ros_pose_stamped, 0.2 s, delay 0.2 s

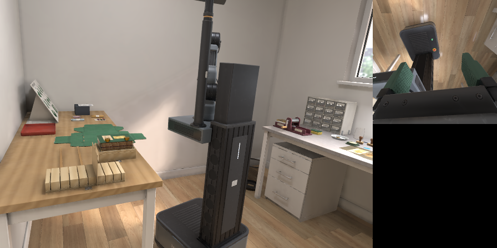R 338 -247 270, 0 0 -100, 0 -100 0, 94. Base. Camera -988 1049 460, 74 -63 -23, -64 -77 8
pose: {position: {x: 0.3377, y: -0.2475, z: 0.2704}, orientation: {x: 1.000, y: 0.000, z: -0.001, w: 0.000}}
gripper: {position: 0.0940}
base: {forward: 0.0000, left: 0.0000, turn_left: 0.000}

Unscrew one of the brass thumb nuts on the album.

pose: {position: {x: 0.3368, y: -0.2483, z: 0.2707}, orientation: {x: 1.000, y: 0.000, z: 0.000, w: 0.000}}
base: {forward: 0.0135, left: 0.0005, turn_left: 0.068}
